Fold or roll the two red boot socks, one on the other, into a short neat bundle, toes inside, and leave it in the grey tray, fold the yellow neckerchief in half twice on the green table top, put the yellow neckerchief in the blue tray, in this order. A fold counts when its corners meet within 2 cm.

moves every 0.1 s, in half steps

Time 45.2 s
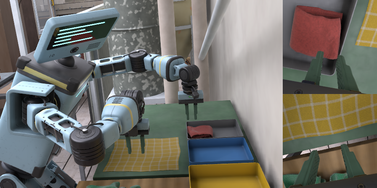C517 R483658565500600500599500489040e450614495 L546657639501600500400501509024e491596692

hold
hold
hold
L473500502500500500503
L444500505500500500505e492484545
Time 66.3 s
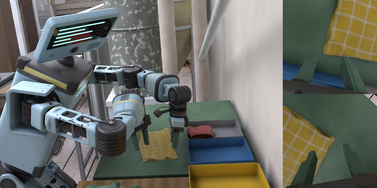C517 R488664588511599497431506428048e466618515 L520664588484599503498496600042e484605648

hold
hold
hold
R500526500 L502526500
R502550498 L502552500
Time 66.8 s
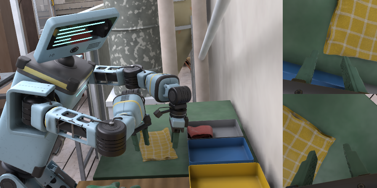C517 R488666588511599497431506428048e466619515 L520666588484599503498497600042e484606648

R505558497 L500560500
R503554496 L500552500
R500544498 L498542502
R502530500500500500484 L500530502500498498487
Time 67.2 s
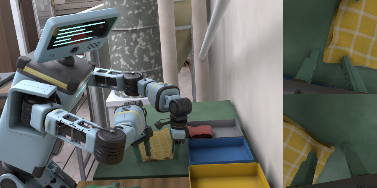C517 R489678588511599497431505428048e464625515 L520677588484599503498496600042e483613647

R505516505 L501514506
R510508512500500500468 L500506514500500500473
R515508517e510500514 L501506520
R519508519500500498460e512498516 L501506518500500502493e511494522
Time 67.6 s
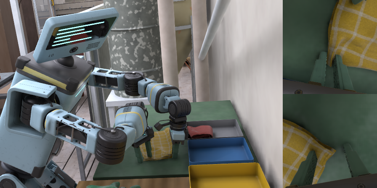C517 R491679589511599496431505428042e465626517 L520678590485599503498497600014e484613651

R516508515500500498460e508502513 L501506518500500500493
R511508510500500500490e506502513 L501506516500500500500
R505508505500500502493 L500506512
R504506503500500502495 L499504506
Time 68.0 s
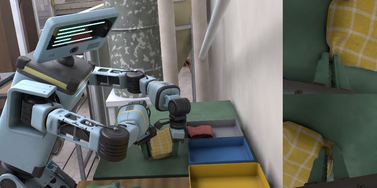C517 R493679592511599497431506428016e467625519 L520678593485599503498497600007e486612655

hold
hold
hold
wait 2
R499490504498488500500 L501488506
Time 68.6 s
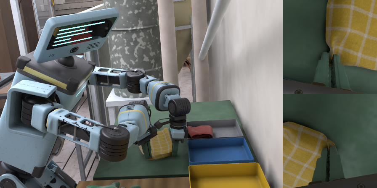C517 R494678592511599497431506428002e467625519 L520678594485599503498497600007e486611655

R498474510498476500500 L500472510
R499460516500468500500 L500460514
R499454520500462500500 L499456518
R499458520500460500500 L501458520
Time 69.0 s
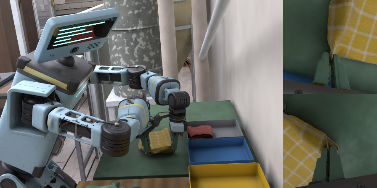C517 R493671596512599499449505414002e469621521 L520671597485599503498497600007e488607660

R499466520500464500500 L499466518
R500482512502478500500 L500482510
hold
R500500500500498502500
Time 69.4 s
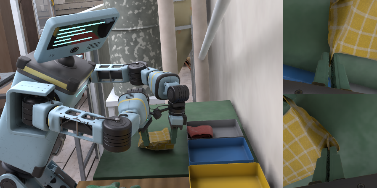C517 R493666598512599501465506407002e470619522 L520666599485599503498497600007e489605663

L500500498
R500500500500500500500
hold
R498504498500502500500 L500502498
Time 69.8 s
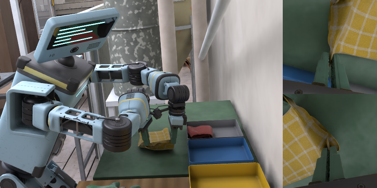C517 R493666598512599501465505407002e470618522 L520666599485599503498497600007e489605663

R500518490500518500500e497504493 L499516492
R501532482500534500500 L501532484e494514477
R500538478500540500500 L501540480e491518470
R500538478500540500500 L501538480
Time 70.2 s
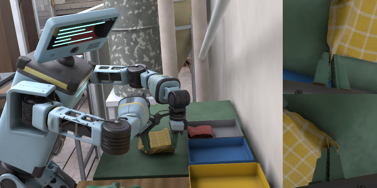C517 R493672595512599499446505416002e469621520 L520672596484599503498497600007e488607659

R501534484500534500500 L500536486
R500524490498524500514 L499530492
R496514489498514500500 L501516496
R490504486500504500522
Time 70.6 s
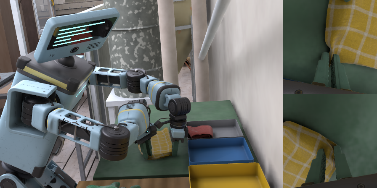C517 R493678592511599496431505428016e467625519 L520678594484599503498497600007e486612655

R486500486 L500500500
R486498486500500500519
R486498486
R488498488 L500500500
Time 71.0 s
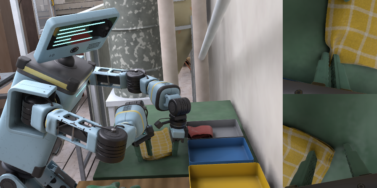C517 R490677589511599496431505428049e465625515 L520678594485599503498497600007e486611655

R493500493
R496500497
hold
hold
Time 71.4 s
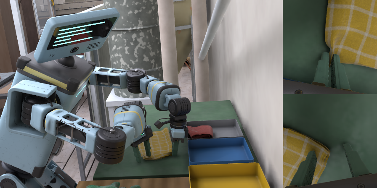C517 R489677588511599496431505428049e464625514 L520678594485599503498497600007e486611655

R502508500502500500500
R502516502502500498482
R505514505
R512508514502500498471
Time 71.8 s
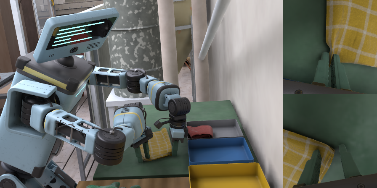C517 R490679588512599497431506428025e464626515 L520678594485599503498497600007e486611655

R517506517
R514506514500500500491
R512508514500500500492
R512508512
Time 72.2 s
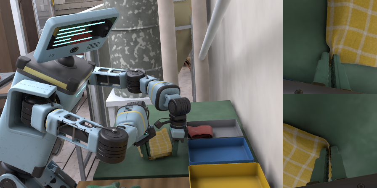C517 R492679591512599498431507428007e466626518 L520678594485599503498497600007e486612655

R509506510500500500495
R505504505
hold
hold
R501484508500482500500 L501480508
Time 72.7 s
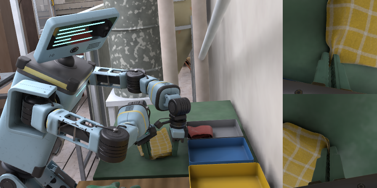C517 R493678592512599498431507428003e467626519 L520678594485599503498497600007e486612655

R501462518500464500500e513470508 L501462516
R499446530500452500500 L500450524
R498442536500444500500 L499446532
R498446546502438500500 L499448542e514462551
